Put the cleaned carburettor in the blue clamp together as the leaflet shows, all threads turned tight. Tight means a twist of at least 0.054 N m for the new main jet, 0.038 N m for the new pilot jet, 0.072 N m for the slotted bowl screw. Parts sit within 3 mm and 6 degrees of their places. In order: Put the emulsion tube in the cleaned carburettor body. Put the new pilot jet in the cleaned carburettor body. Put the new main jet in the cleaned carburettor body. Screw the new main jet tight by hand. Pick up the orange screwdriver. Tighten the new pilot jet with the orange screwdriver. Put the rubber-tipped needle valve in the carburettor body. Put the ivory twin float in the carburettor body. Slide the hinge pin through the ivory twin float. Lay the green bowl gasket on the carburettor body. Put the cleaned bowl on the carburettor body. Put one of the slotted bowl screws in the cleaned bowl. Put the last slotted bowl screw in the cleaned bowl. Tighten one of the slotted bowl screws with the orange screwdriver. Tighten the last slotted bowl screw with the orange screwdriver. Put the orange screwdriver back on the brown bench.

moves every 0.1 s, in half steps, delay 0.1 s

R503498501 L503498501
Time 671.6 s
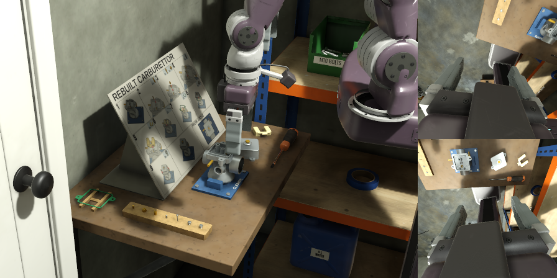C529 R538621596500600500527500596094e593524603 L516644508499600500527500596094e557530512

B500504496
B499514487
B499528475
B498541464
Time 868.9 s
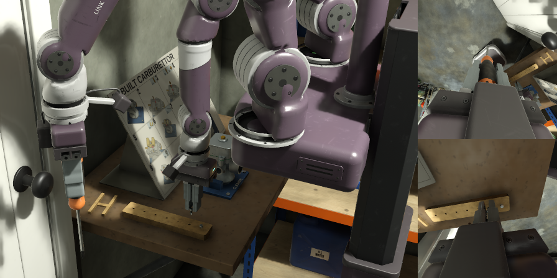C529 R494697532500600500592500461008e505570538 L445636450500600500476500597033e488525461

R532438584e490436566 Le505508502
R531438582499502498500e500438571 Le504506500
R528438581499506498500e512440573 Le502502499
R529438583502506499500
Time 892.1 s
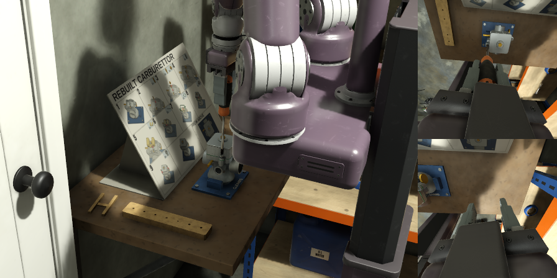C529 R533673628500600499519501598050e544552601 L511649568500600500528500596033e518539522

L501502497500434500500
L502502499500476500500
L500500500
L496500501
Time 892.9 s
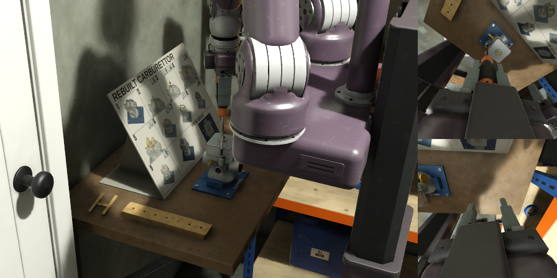C529 R533672628500600500519501598050e544552601 L511649568501600500489500599033e517539523

L505504496501510502500
hold
hold
L501500497499550498500
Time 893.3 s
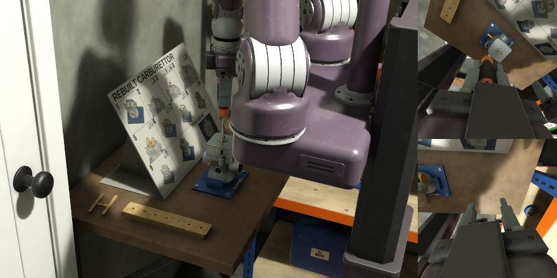C529 R533673628500600500519501598050e544553601 L511649568499600500494500600033e518539523

L501500497499600498500
L503500497499614498500
L503500497500616500500
L503500497500618500500
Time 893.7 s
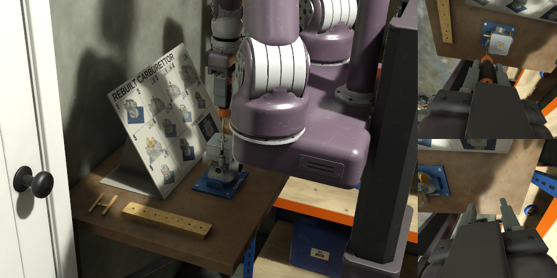C529 R533673628500600500519501598050e544552601 L511650568500600500561500579033e518539523

L501500497499616498500
L501500497499616498500
L501500497500616500500
L501500497500616500500
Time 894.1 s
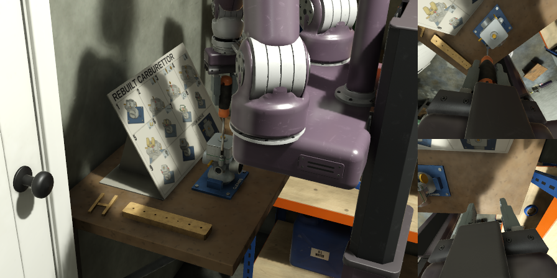C529 R533673628500600500519501598050e544552601 L512650568500600500600500502033e518539523

L501500497500616500500
L501500497500618500500
L501500497502616499500
L499500496502616499500
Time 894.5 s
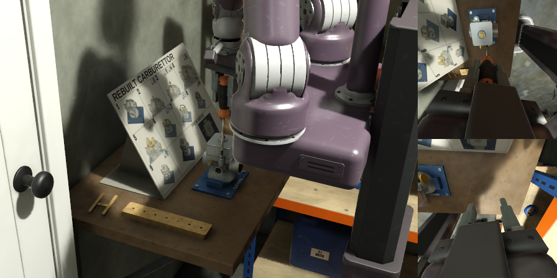C529 R533672628500600500519500598050e544552601 L512650567500600500572500431033e518539523

L499498498502606499500
L501494497500560500500
L502492499501504502500
L501492497503444501500
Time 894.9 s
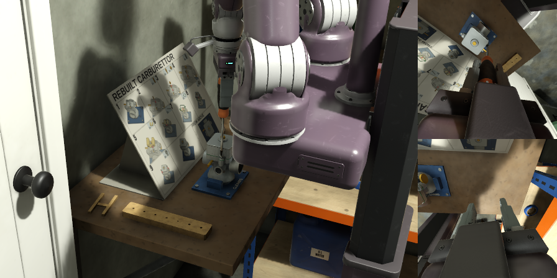C529 R533673628500600499519501598050e544553601 L512649567500600500511500401033e518539523

L501496497501402502500
L499498498500386500500
L499498498500384500500
L499498498500384500500
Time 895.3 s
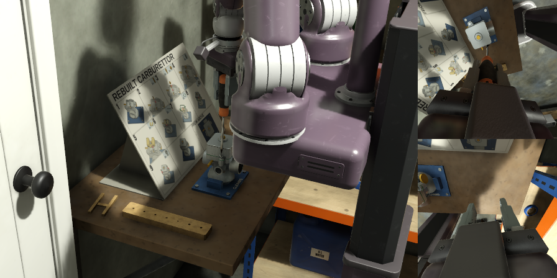C529 R533672628500600500519500598050e544552601 L512649567500600500574500433033e518538523

L502498499501384502500
L501498497501384502500
L499498498500384500500
L499498498500382500500
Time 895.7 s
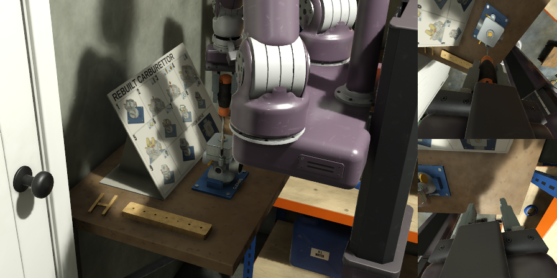C529 R533673628500600499519501598050e544552601 L512649568500600500600500504033e518538523

L499498498501382502500
L500498496501384502500
L500498496501384502500
L500498496501384502500
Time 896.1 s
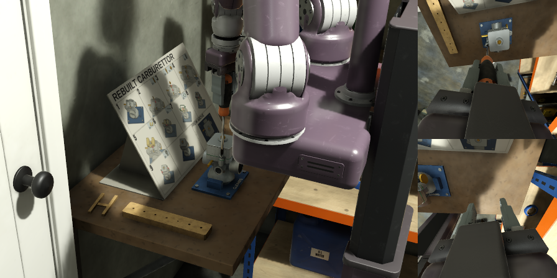C529 R533673628500600500519501598050e544552601 L511649568500600500549500587033e518538523

L501500497503392501500
L501502497502434499500
L501502497500478500500
L497500499500496500500
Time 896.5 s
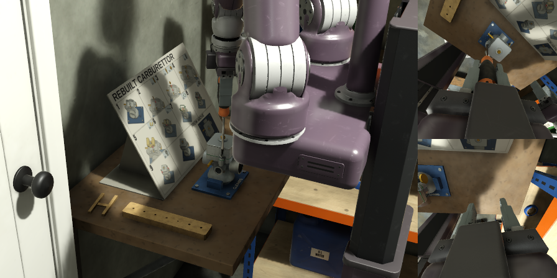C529 R533673628500600500519501598050e544552601 L511649568500600500488500599033e518539523

L496500500
L494500500
L496500500501502502500
L501502497501508502500
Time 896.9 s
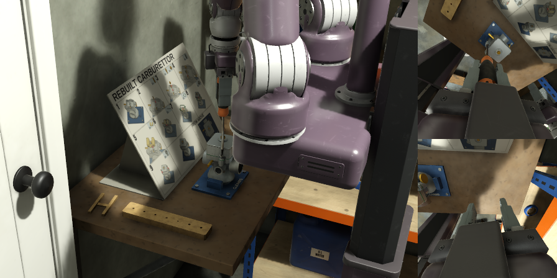C529 R533673628500600500519500598050e544552601 L511649568501600500488500599033e517539523

L505504496501512504500
L504504494501508502500
hold
hold
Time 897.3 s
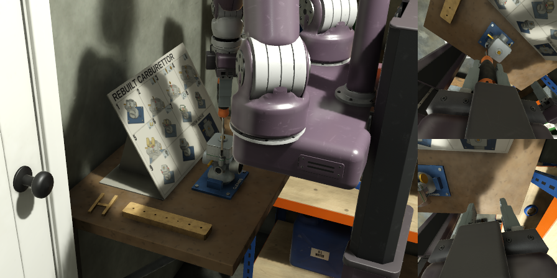C529 R533673628500600500519501598050e544553601 L511650568500600500493500600033e518539523

hold
L503500497500550500500
L503500497500600500500
L501500497499616498500
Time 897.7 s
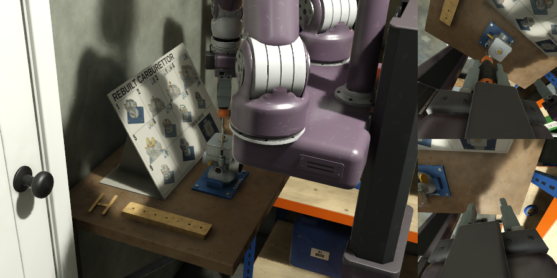C529 R533673628500600500519501598050e544553601 L511650568500600500509500600033e518539523

L501500497499616498500
L501500497499616498500
L501500497500616500500
L503500497500618500500
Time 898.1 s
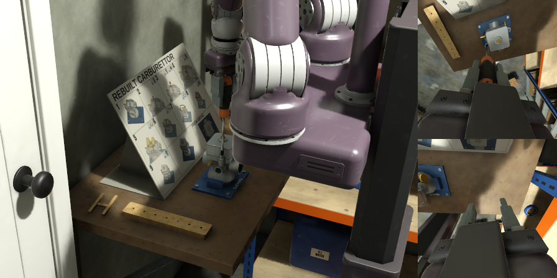C529 R533673628500600500519501598050e544552601 L511650568500600500589499546033e518539523

L503500497500618500500
L501500497500616500500
L501500497500618500500
L501500497500618500500
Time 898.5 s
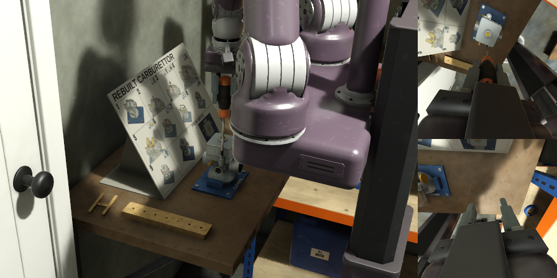C529 R533672628500600500519501598050e544552601 L512650568500600500595500469033e518539523

L499500498500616500500
L499500496502616499500
L499498496502606499500
L499494498503560501500
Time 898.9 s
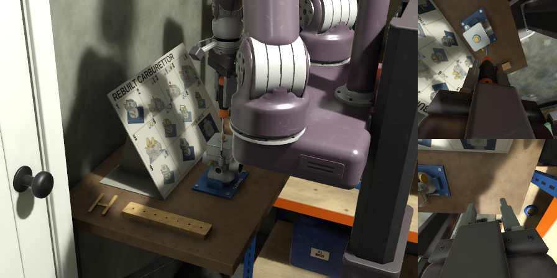C529 R533673628500600500519501598050e544553601 L512650567500600500526500403033e518539523

L500492500501502502500
L500492500501444502500
L502496499501404502500
L501498497501386502500
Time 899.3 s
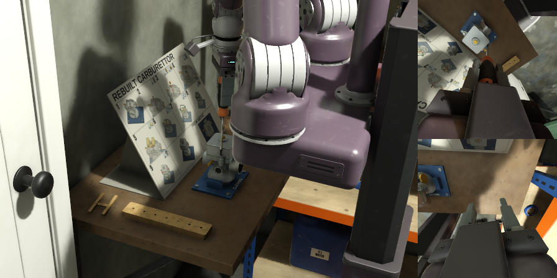C529 R533673628500600499519501598050e544552601 L512649567500600500529500404033e518538523

L501498497500384500500
L499498498500384500500
L499498498501384502500
L499498498501384502500
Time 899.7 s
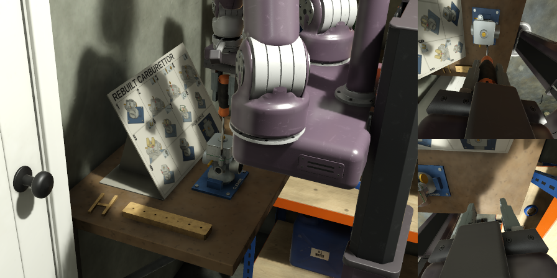C529 R533672628500600500519501598050e544552601 L512649568500600500592500461033e518538523

L501498497500384500500
L499498498500382500500
L499498498501382502500
L500498496501384502500
